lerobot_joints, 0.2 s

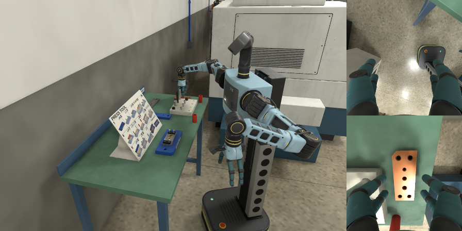R joints 99 101 -115 58 -82 75 -108, 244 -732 910, 0 0 -100, -42 -91 0, 71, tips 19 -43 131, 19 43 131, -19 44 131, -19 -43 131. L joints 119 109 -98 119 -89 112 -79, 299 480 1081, 0 0 -100, 0 -100 0, 112, tips 19 66 131, 19 -66 131, -19 -66 131, -19 66 131. Torso joints 733. Base. Camera 635 1180 1738, -14 -87 -47, -98 17 -3
{"right_j1.pos": 99.2, "right_j2.pos": 100.7, "right_j3.pos": -115.5, "right_j4.pos": 58.0, "right_j5.pos": -82.4, "right_j6.pos": 75.2, "right_j7.pos": -108.3, "right_grip.pos": 63, "right_thumb_x.pos": 18.8, "right_thumb_y.pos": -43.4, "right_thumb_z.pos": 130.7, "right_index_x.pos": 18.6, "right_index_y.pos": 43.5, "right_index_z.pos": 131.0, "right_middle_x.pos": -18.6, "right_middle_y.pos": 43.8, "right_middle_z.pos": 130.7, "right_ring_x.pos": -18.6, "right_ring_y.pos": -43.5, "right_ring_z.pos": 130.9, "left_j1.pos": 119.4, "left_j2.pos": 109.2, "left_j3.pos": -97.8, "left_j4.pos": 118.9, "left_j5.pos": -88.6, "left_j6.pos": 112.2, "left_j7.pos": -79.4, "left_grip.pos": 100, "left_thumb_x.pos": 18.6, "left_thumb_y.pos": 66.1, "left_thumb_z.pos": 131.1, "left_index_x.pos": 18.6, "left_index_y.pos": -66.1, "left_index_z.pos": 131.0, "left_middle_x.pos": -18.6, "left_middle_y.pos": -66.1, "left_middle_z.pos": 131.0, "left_ring_x.pos": -18.6, "left_ring_y.pos": 66.1, "left_ring_z.pos": 131.0, "t1.pos": 732.8, "forward.pos": 0.0, "left.pos": 0.0, "turn_left.pos": 0.0}

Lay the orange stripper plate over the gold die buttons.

{"right_j1.pos": 98.2, "right_j2.pos": 99.1, "right_j3.pos": -119.7, "right_j4.pos": 56.5, "right_j5.pos": -78.5, "right_j6.pos": 71.3, "right_j7.pos": -109.1, "right_grip.pos": 59, "right_thumb_x.pos": 18.8, "right_thumb_y.pos": -39.9, "right_thumb_z.pos": 130.7, "right_index_x.pos": 18.6, "right_index_y.pos": 39.5, "right_index_z.pos": 131.0, "right_middle_x.pos": -18.6, "right_middle_y.pos": 38.8, "right_middle_z.pos": 130.8, "right_ring_x.pos": -18.6, "right_ring_y.pos": -38.5, "right_ring_z.pos": 130.9, "left_j1.pos": 119.4, "left_j2.pos": 109.2, "left_j3.pos": -97.8, "left_j4.pos": 118.9, "left_j5.pos": -88.6, "left_j6.pos": 112.2, "left_j7.pos": -79.4, "left_grip.pos": 100, "left_thumb_x.pos": 18.6, "left_thumb_y.pos": 66.1, "left_thumb_z.pos": 131.0, "left_index_x.pos": 18.6, "left_index_y.pos": -66.1, "left_index_z.pos": 131.0, "left_middle_x.pos": -18.6, "left_middle_y.pos": -66.1, "left_middle_z.pos": 131.0, "left_ring_x.pos": -18.6, "left_ring_y.pos": 66.1, "left_ring_z.pos": 131.0, "t1.pos": 732.8, "forward.pos": 0.1, "left.pos": 0.0, "turn_left.pos": 0.0}
